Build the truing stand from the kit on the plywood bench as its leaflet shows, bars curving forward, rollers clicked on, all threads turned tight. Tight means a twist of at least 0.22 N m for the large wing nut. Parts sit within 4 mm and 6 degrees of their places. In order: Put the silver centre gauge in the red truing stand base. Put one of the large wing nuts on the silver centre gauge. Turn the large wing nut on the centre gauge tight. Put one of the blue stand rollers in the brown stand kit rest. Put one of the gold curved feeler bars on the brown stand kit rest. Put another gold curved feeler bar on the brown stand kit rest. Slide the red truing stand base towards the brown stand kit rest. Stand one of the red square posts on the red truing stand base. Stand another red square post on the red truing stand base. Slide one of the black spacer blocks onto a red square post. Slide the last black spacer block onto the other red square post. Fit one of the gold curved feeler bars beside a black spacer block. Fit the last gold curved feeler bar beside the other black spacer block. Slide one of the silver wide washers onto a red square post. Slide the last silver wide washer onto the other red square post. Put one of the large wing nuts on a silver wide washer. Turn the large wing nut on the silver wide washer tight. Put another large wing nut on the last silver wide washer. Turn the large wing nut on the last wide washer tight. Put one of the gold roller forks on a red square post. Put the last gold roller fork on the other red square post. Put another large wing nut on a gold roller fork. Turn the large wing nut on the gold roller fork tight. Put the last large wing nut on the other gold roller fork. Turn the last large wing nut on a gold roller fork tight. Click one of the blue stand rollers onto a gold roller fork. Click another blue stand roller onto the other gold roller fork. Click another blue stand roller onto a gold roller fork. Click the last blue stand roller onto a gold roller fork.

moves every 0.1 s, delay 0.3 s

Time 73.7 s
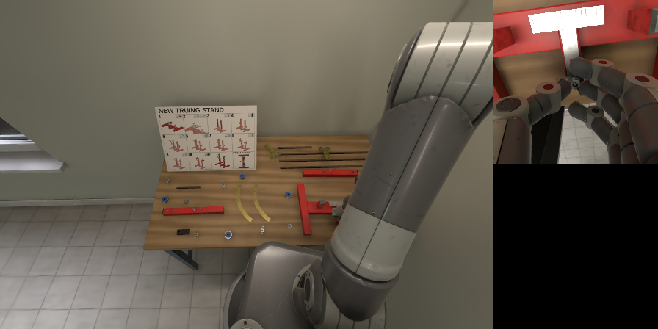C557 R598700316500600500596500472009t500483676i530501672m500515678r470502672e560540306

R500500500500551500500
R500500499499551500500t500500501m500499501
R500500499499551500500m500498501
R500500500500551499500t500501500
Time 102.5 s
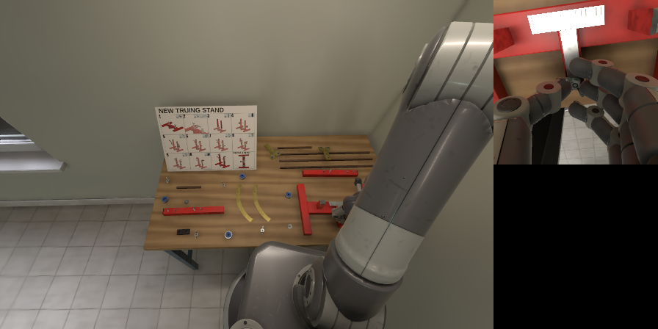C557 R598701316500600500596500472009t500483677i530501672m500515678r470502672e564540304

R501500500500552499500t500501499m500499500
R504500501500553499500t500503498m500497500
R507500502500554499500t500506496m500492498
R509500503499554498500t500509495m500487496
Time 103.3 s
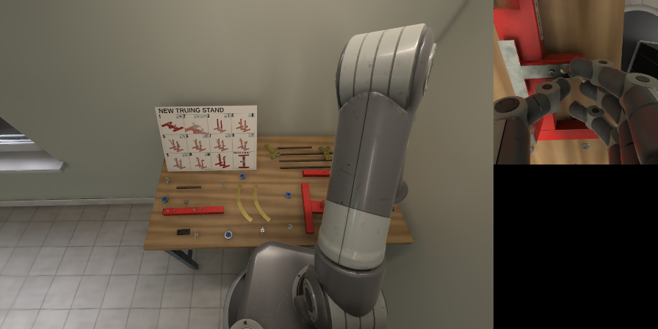C557 R597701316498600499476499403009t500481676i530502672m500514678r470502672e547547315

R502499501500513498500m500512504
R502499500499508498500t500509496m500515505
Rm500515505
hold
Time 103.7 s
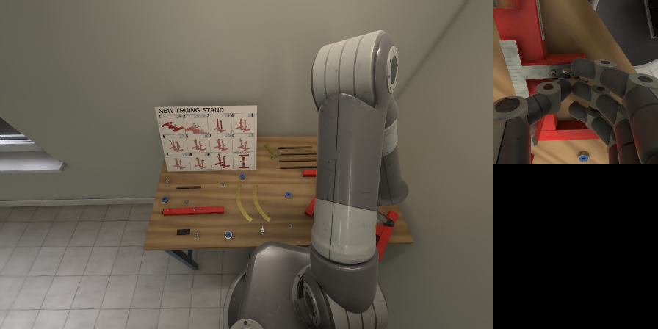C557 R597701316498600500431499428000t500483675i530504671m500506675r470502672e542551320

R502499499500505498500m500495498
R502498500500492498500t500509496m500492498
R502496500499478498500
R502490500499477498500t500506497m500492498
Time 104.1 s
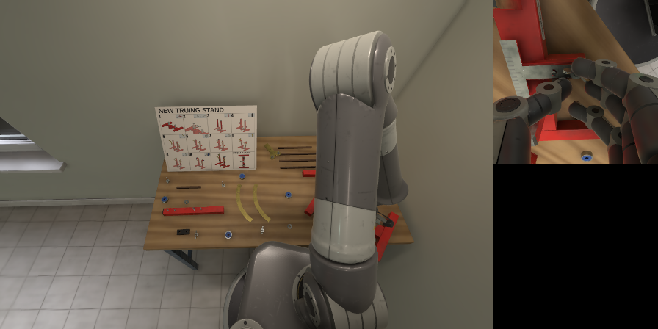C557 R597701317498600500430499428016t500484675i530504671m500523680r470502672e542551320

R503483500500484499500m500486495
R503481499500492499500
R503484500m500485495
R499490500m500497499
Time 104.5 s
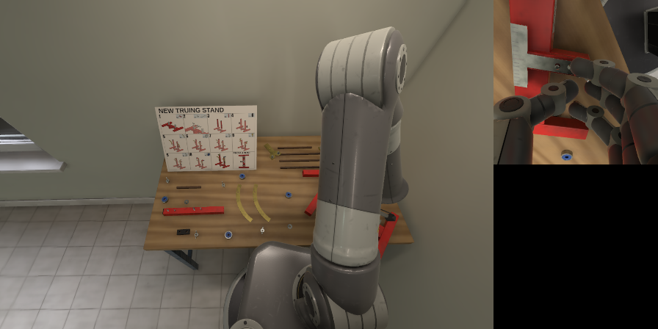C557 R597699316499600500450499413006t500492672i530502672m500521680r470502672e543548316

R499495500m500502500
R500498500m500503501
hold
hold
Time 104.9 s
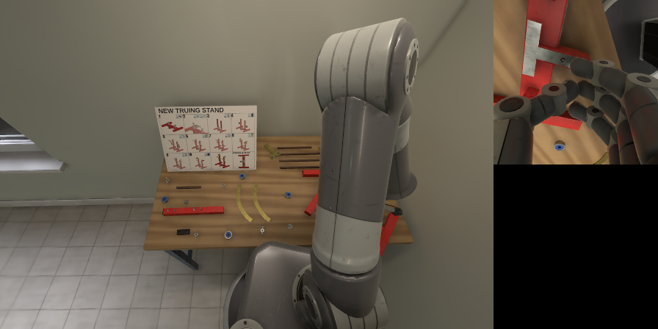C557 R598692316500600500456500410000t500492671i530502672m500511677r470502672e540543311

Rt500487505i500513505m500505500
Ri500512504
Ri500512504
Ri500511502
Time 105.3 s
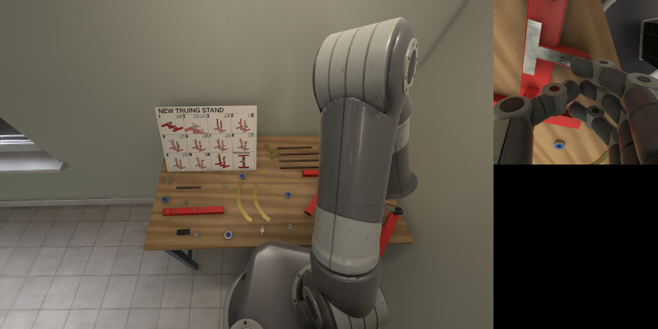C557 R598692317500600500456500410000t500492671i530502672m500514678r470502672e539543310

Ri500511502
Ri500511501
Ri500511501
Ri500511501
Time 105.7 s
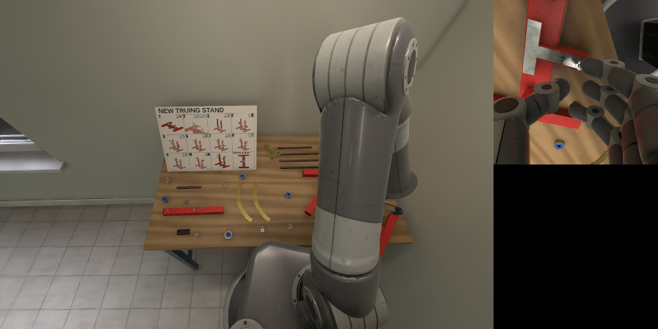C557 R598692317500600500456500410014t500481676i530516676m500518678r470502672e539543310

Ri500511501
Ri500511500
hold
hold
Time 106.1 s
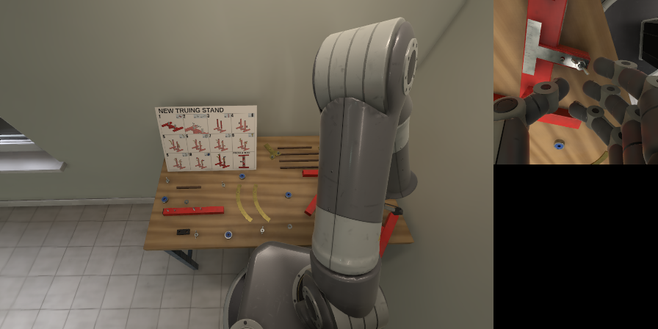C557 R598692317500600500456500410015t500480676i530530678m500519678r470502672e539543310

hold
hold
hold
hold
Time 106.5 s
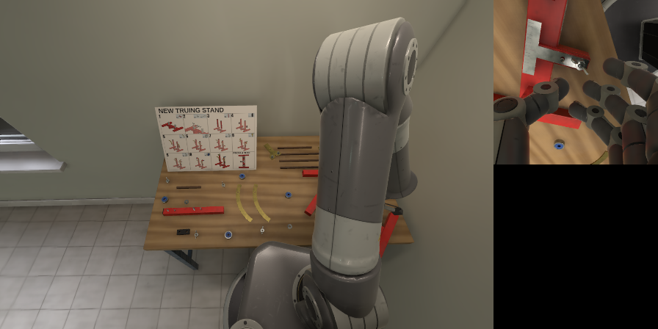C557 R598692317500600500456500410015t500480676i530541678m500519678r470502672e539543310

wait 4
R500499501 B499500501
R501499504 B497500501
R502500507 B493500500
R503500509 B490500500
R503500510 B488500500
R502500512 B487500500
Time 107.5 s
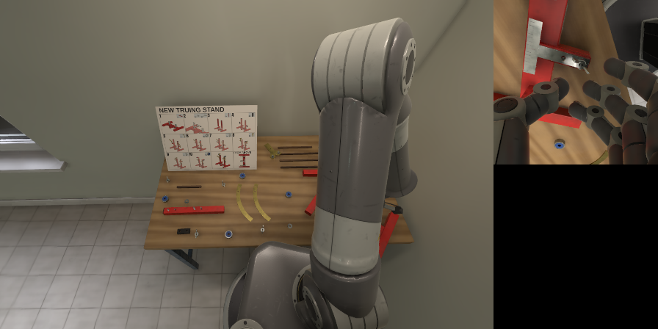C557 R598692318500600500456500410015t500480676i530541678m500519678r470502672e539543311

R502500513 B487500499
R502500510 B489500499
R502500508 B492500500
R502500505 B495500500
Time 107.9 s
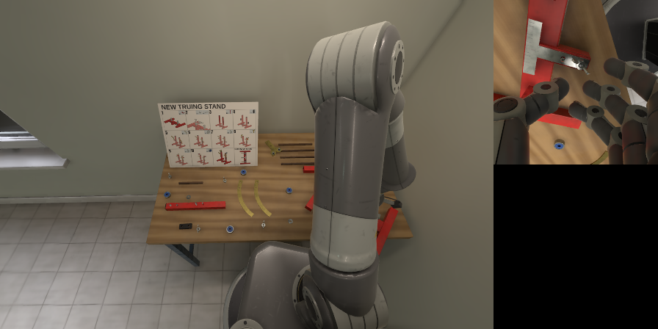C557 R599692323500600499456500410015t500480676i530541678m500519678r470502672e538545314

hold
hold
hold
R501500499500476500500
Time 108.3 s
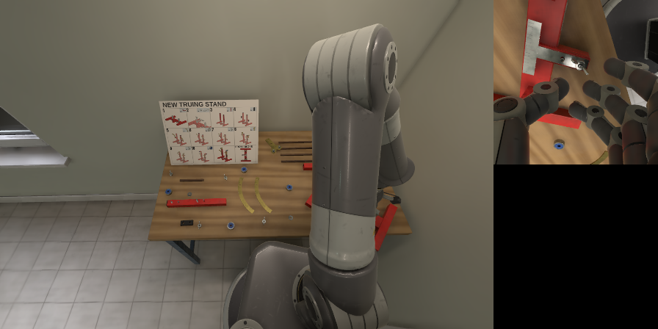C557 R600692326500600499456500410015t500480676i530541678m500519678r470502672e537547315

R501501498500451500500
R502501498501443501500
R502500498500442501500
R501500498500442500500
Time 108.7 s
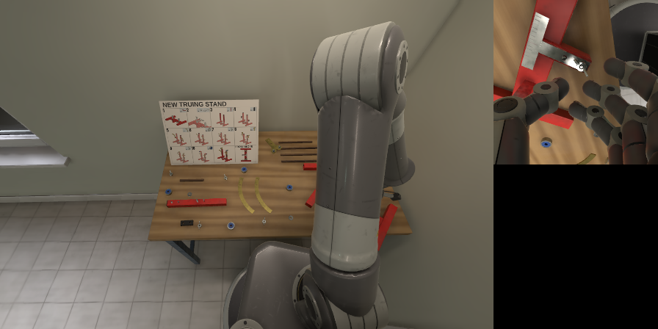C557 R600692325500600500480500402015t500480676i530541678m500519678r470502672e540545313

R501500499500442500500
R502500498500443500500
R502500499500443500500
R501501499500443500500
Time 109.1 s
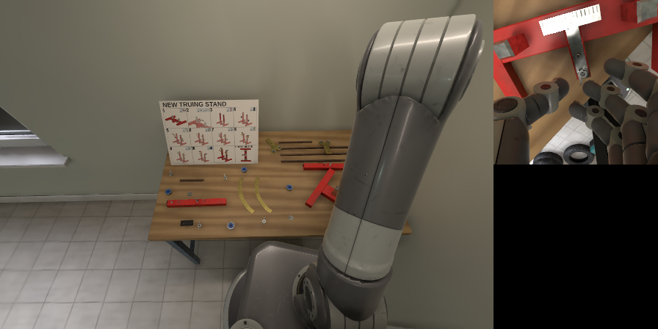C557 R601692325500600500564500423015t500480676i530541678m500519678r470502672e551540306

R501501498500443501500
R501501498500443501500
R502500499500443500500
R501500499500442500500
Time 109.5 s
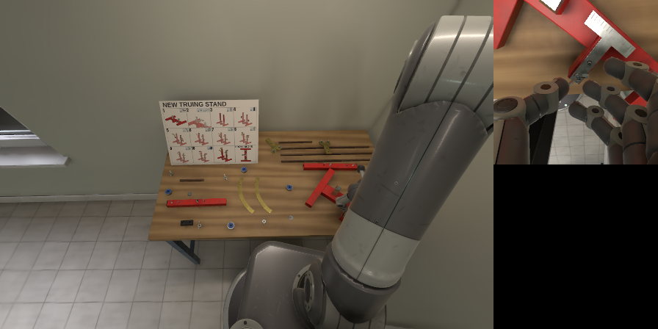C557 R601693324501600500600499500015t500480676i530541678m500519678r470502672e560537300

R500501498500442501500
R501501498500443501500
R502500498500447500500
R501500499500467500500
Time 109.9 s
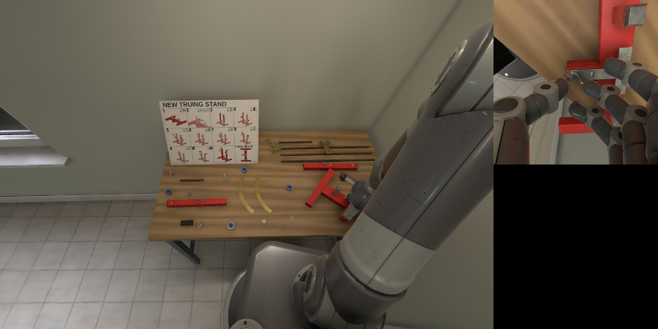C557 R602693324500600500563500578015t500480676i530541678m500519678r470502672e568535295

hold
R500500500500499500500
hold
Rt500503500i500490500m500496500
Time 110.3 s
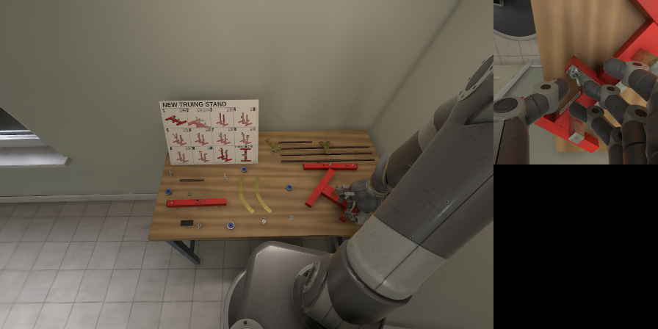C557 R602693323500600500505500600015t500480676i530541678m500519678r470502672e573535291

Ri500492501
Rt500503500i500489499
Ri500488499
Ri500488498
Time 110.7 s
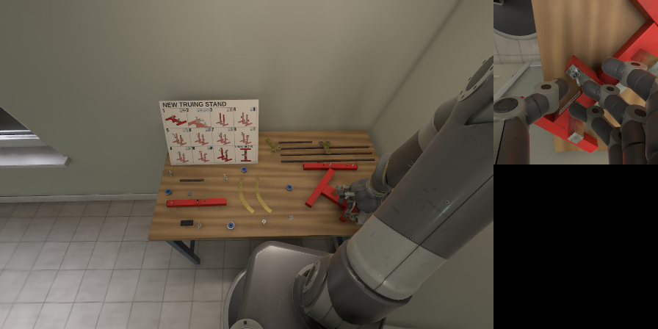C557 R602693323500600500505500600013t500481676i530536678m500517678r470502672e573535291

Ri500489498
Ri500489498
Ri500490498
Ri500490498
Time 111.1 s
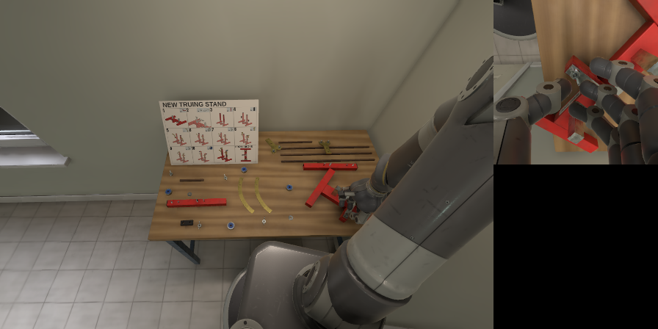C557 R602693323500600500506500600008t500483676i530523677m500515678r470502672e573535291

Ri500490498
Ri500490498
Ri500493498
hold
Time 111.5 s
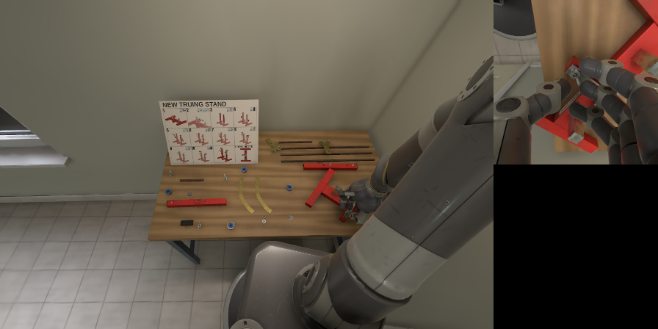C557 R602693323500600500506500600008t500483676i530511674m500515678r470502672e573535291

R500501500i500498499
R500508501
R500514501500501500500
R500516501
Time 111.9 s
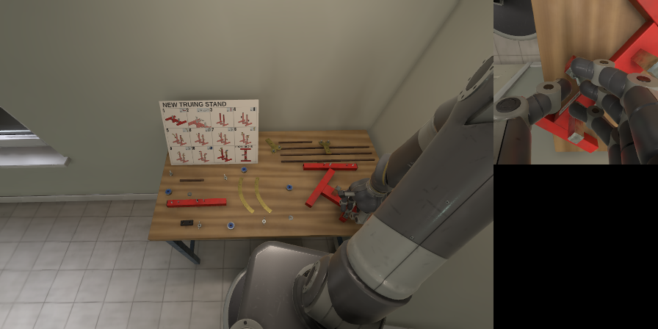C557 R602693323500600500506500600008t500483676i530503672m500515678r470502672e573535291

R500513500
R500509499
R500505500501504500500
R500503500501523500500
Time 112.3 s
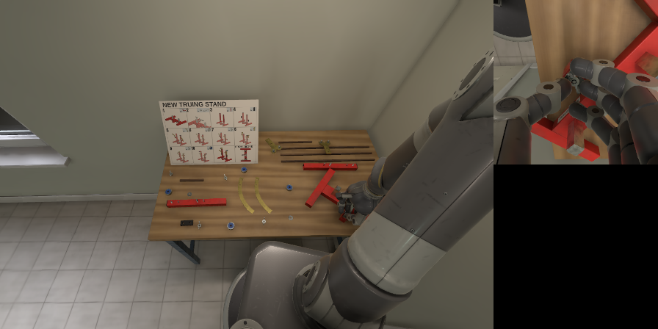C557 R602699323500600500506500600008t500483676i530502672m500515678r470502672e576538295

R501501500500544500500t500501500
R500501500500554500500
R500500501500556500500t500502500m500499500
R500500501500556500500t500504499
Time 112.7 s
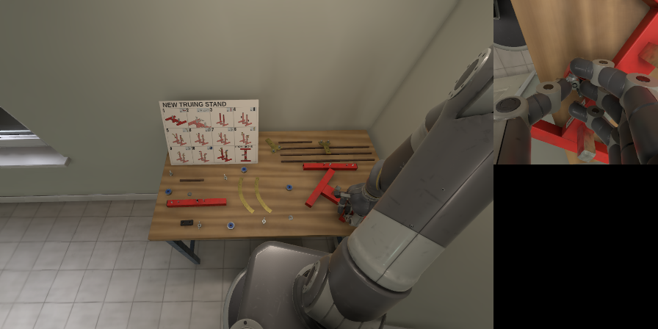C557 R602701323500600500530500595009t500483676i530502672m500515678r470502672e577540297

R500501501500553500500t500506499m500496499
R500501501500538500500t500508497m500494498
R500501501500520500500t500509496m500491497
R501501501500509499500t500511495m500489496
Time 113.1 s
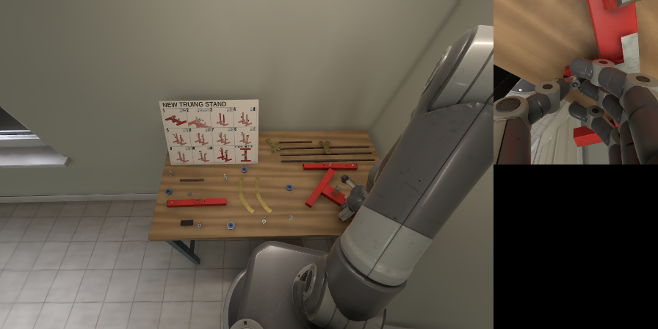C557 R602701323500600500591500542012t500481677i530502672m500517679r470502672e571540302

hold
hold
R501500502500508500500
R501500502500513500500
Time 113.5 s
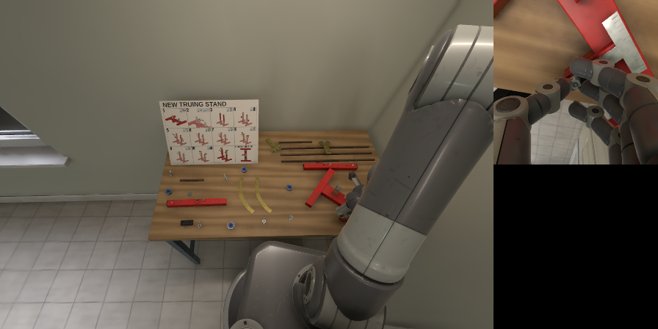C557 R602701323500600500599500517012t500482676i530502672m500517679r470502672e568541304

R501501501500512500500
R501501501500508500500
R501500501500505500500
hold
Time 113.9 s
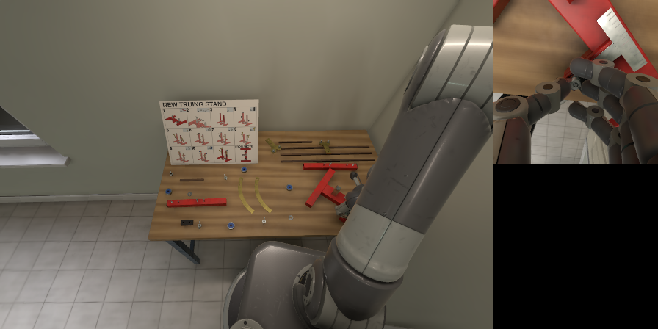C557 R602701323501600500600499507012t500482676i530502672m500517679r470502672e567541305

hold
R500499502500487500500
R500497502500473500500
R500490501500475501500t500501500m500497499
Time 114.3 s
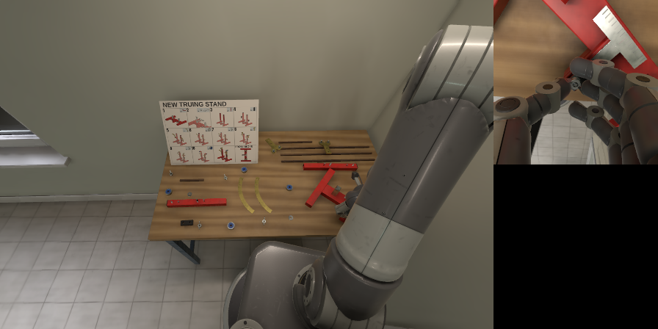C557 R602701322501600500600499504012t500482676i530502672m500517679r470502672e567541305

R500482501500484501500m500498500
R500480500500492500500t500497502
R500484499t500498501m500501500
R500490500
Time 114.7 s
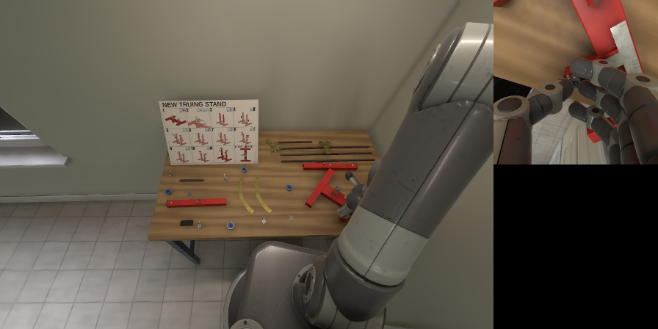C557 R602698323500600500594500535004t500485675i530502672m500513677r470502672e568539302

R500495500
hold
hold
hold
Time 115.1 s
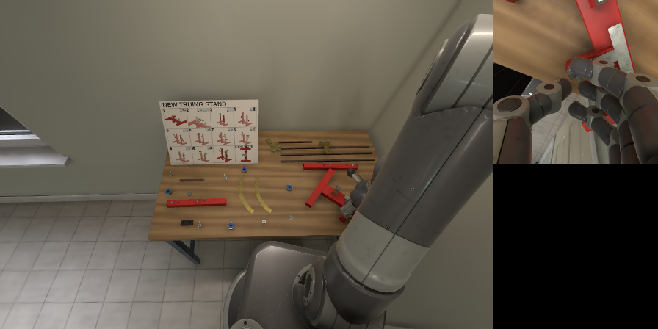C557 R602692323500600500592500539007t500483676i530502672m500514678r470502672e564535296

R500498500
R500493500e498494502
R500486500e499486503
R500480500e500480501
R500475500e498477497
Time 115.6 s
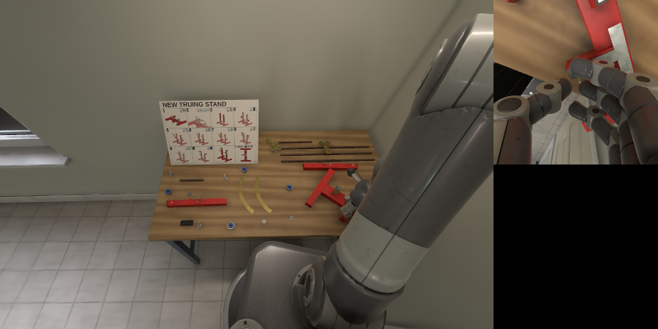C557 R602691323500600500592500539007t500483676i530502672m500514678r470502672e563535296

R500474500e497477496
R500477500e498479499
R500480500e500480501
R500480500e500480501
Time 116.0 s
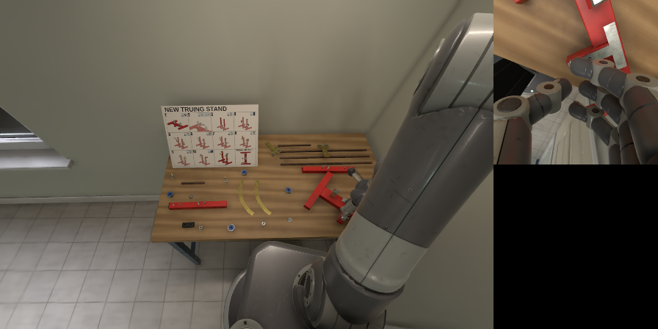C557 R602691323500600500592500539007t500483676i530502672m500514678r470502672e563535296

R500481500e501480501
R500481500e501480501
R501479500e500479500
R500479500e500479500
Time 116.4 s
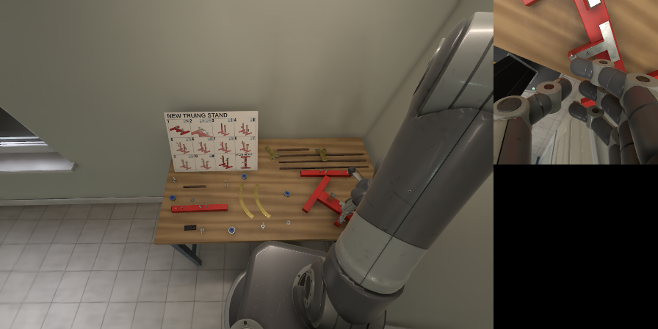C557 R602690323500600500592500539007t500483676i530502672m500514678r470502672e562535295

R500483500e502481503
R500490500e504487505
Re502495503
hold
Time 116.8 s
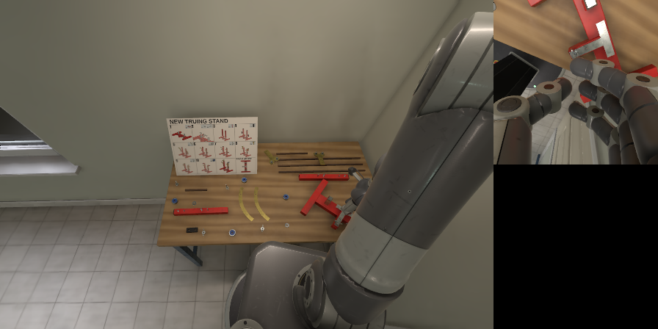C557 R602690323500600500592500539007t500483676i530502672m500514678r470502672e562535295

hold
hold
hold
R495505504501511501500t500481496i500564512m500524494r500564512
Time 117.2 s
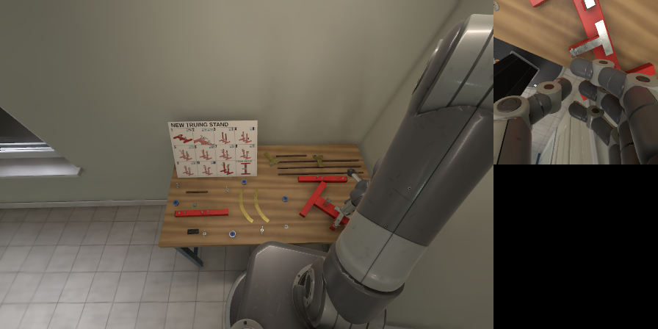C557 R602692323500600500592500539007t500483676i530502672m500514678r470502672e563536297

R488510508502522503500t500481489i500623485m500521482r500623485
R483515512502531504500t500483482
R479517515502538505500m500510494
R475519516501541506500t500493495m500503497
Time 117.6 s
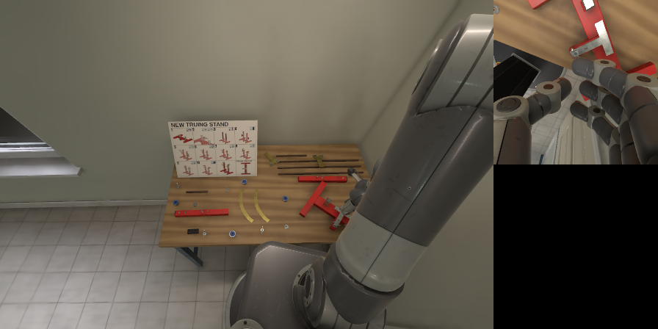C557 R601693324500600501595500532014t500480676i530514678m500518676r470514678e563536298

R473519517500541506500
R470519518500541505500t500497500
R468520518499541505500t500499501m500498499
R467520519498541505500t500502500i500497503m500495499r500497503
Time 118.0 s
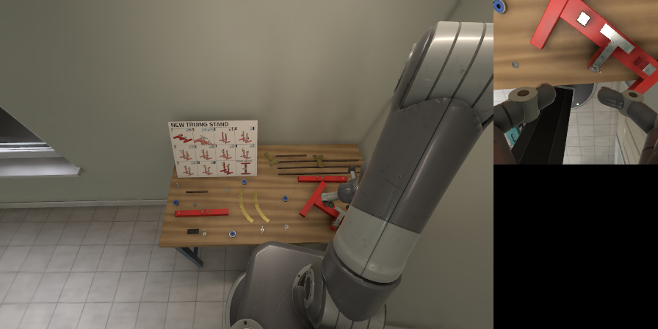C557 R592700330494600504597507478047t500465660i530623658m500536662r470623658e563541306

R466521521497540504500t500501498i500500499m500500501r500500499
R465521521497540503500t500501498m500501501
R465521521496540502500
R469520521496538501500i500503497m500501500r500503497
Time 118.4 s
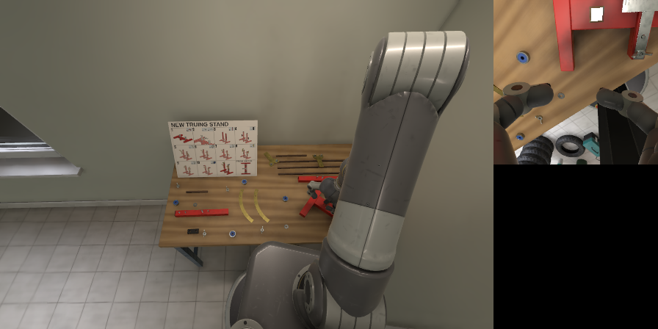C557 R578709338490599507564512424046t500463660i530624657m500533660r470624657e557548316

R472519521496535500500i500503497r500503497
R476519520496533499500i500503497r500503497
R480518518496532498500
R482518516496532498500i500503497r500503497
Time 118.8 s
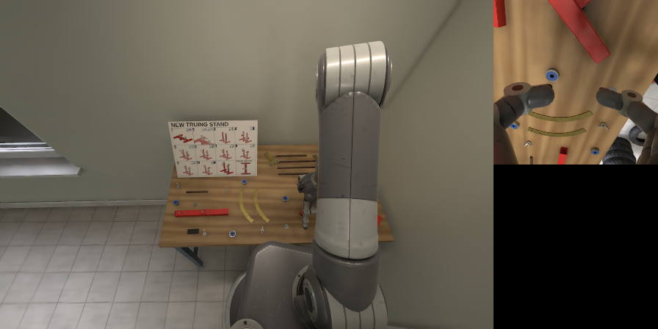C557 R564719347491599507509507401046t500464658i530620661m500533661r470620661e542557326

R486517514496530497500i500503497r500503497
R490517511497528497500i500503497r500503497
R494513506498521497500r500504497
R498508503499514498500i500505496
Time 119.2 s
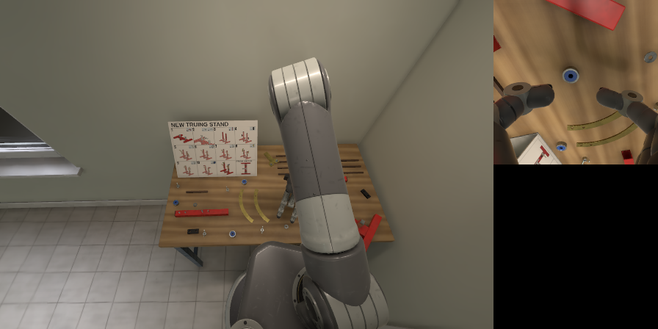C557 R554727355495600503459501409046t500464658i530618663m500534660r470618663e525568331

R500503501499507499500
R501501500r500505496
Ri500505496r500505496
Ri500505496
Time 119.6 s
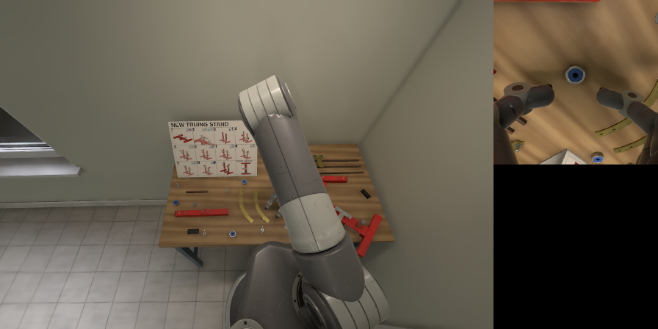C557 R551733358500600500432500427046t500464658i530616664m500534660r470618663e513577332

R500502499t500503500m500495500
R500512499501499500500t500504500
R499522500m500495500
R499522500501499500500t500506500m500495500
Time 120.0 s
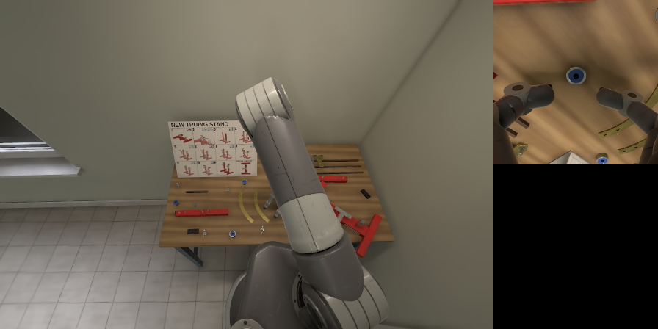C557 R551733359500600499430500428046t500464658i530623659m500534660r470623658e512578332

R499518500t500506500m500495500
R500512499m500495500
R500506500t500504500m500495500
R500503500m500495500
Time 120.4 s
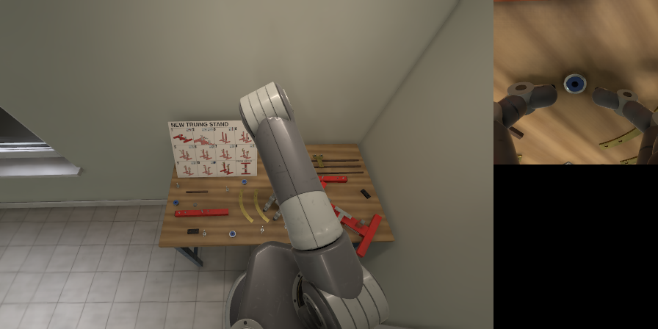C557 R551741358500600500431500427036t500468658i530623659m500528660r470623659e514583335

R500501500t500503500m500495500
Rt500504500m500495500
Rt500504499m500500499
Rt500501498m500497498
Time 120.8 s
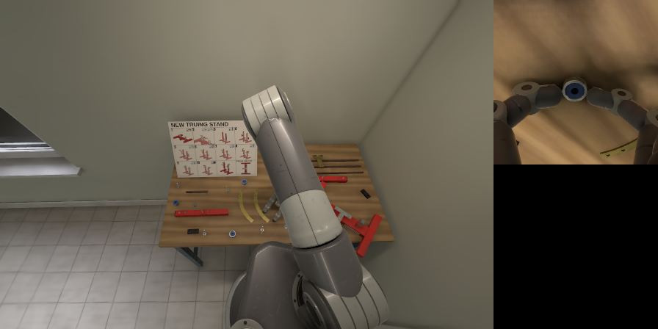C557 R551745358500600501432501427025t500473659i530623659m500522660r470623659e515586337

Rt500502497i500499500m500494497r500499500
Rt500502498i500497502m500493497r500497502
Rt500504498i500496503m500492497r500496503
Rt500505498i500498502m500492497r500498501
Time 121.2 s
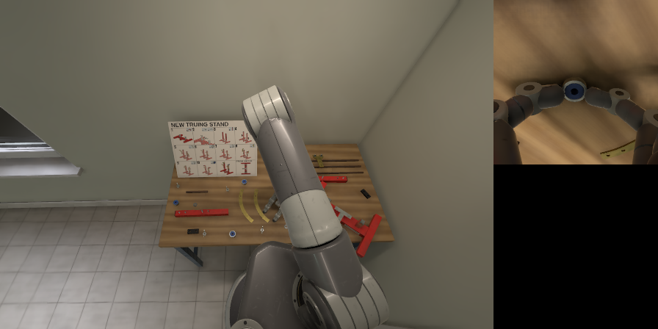C557 R551745358500600501432501427022t500475659i530623659m500520660r470623659e515586337

Rt500506497i500499500m500491496r500499500
Rm500490496r500501499
R500499500t500507497i500499500m500489495r500502499
R500497500
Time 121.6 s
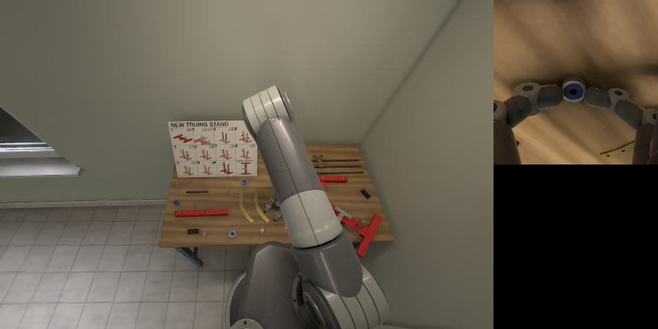C557 R551745358500600501432501427022t500474658i530614666m500519660r470613666e515586337

R500493500t500508496i500502499m500488494r500501499
R501490500500498500500t500509496i500502498m500487494r500499501
R500490500499489500500i500502499m500486493r500497502
R500490499498479500500i500501499r500495503
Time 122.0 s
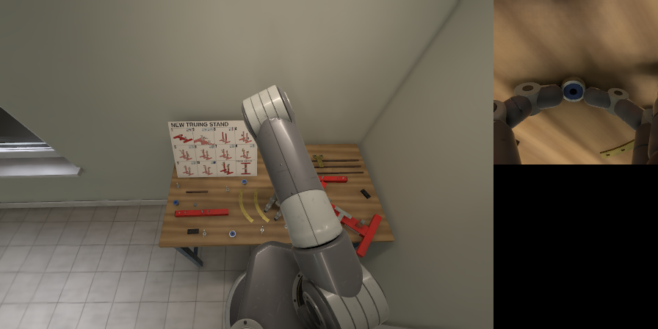C557 R551744358500600501432500427021t500474658i530608670m500519660r470612668e515585337

R499489499497468500500
R498486499497461501500i500502499r500496502
R498485498497459501500r500495503
R497485497497459501500
